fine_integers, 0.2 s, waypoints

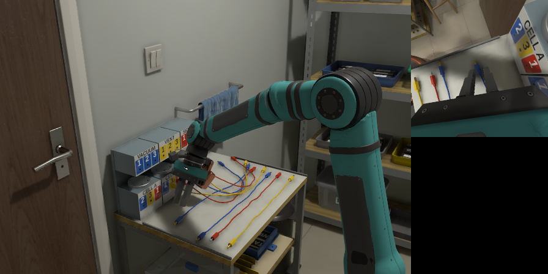R 689 146 65, -11 51 -85, 98 22 0, 20. Base. Camera -283 763 769, 74 -55 -39, -61 -79 -2
68910,14573,6499,-16742,-20875,-4764,2046,0,0,0

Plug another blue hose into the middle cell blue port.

68168,15441,4550,-14597,-22165,-4156,2046,-13,4,-1
